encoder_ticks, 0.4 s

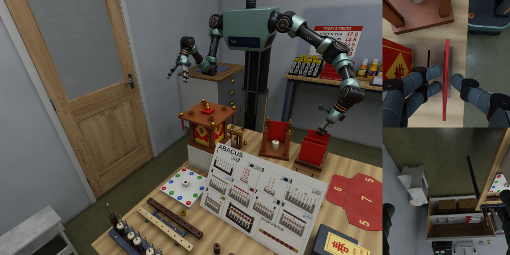R joints 16 1 126 0 -107 -90, 541 -238 378, 56 0 -83, 0 100 0, 126, tips 0 -75 146, 12 74 147, -12 74 147. L joints -9 62 66 87 -78 -27, 340 581 154, 1 -34 -94, -100 -3 0, 10, tips 0 15 145, 12 -13 146, -12 -13 147. Torso joints 935. Base. Camera 1465 701 795, -63 -58 -52, -64 76 -8
2230,2054,3476,2053,829,1028,126,0,-75,146,12,74,147,-12,74,147,1941,2757,2797,3041,1158,1746,10,0,15,145,12,-13,146,-12,-13,147,935,0,0,2048

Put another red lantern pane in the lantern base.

2229,2054,3477,2053,829,1028,126,0,-75,146,12,74,147,-12,74,147,1962,2734,2776,3013,1149,1736,0,0,9,145,12,-6,146,-12,-5,147,935,0,0,2048
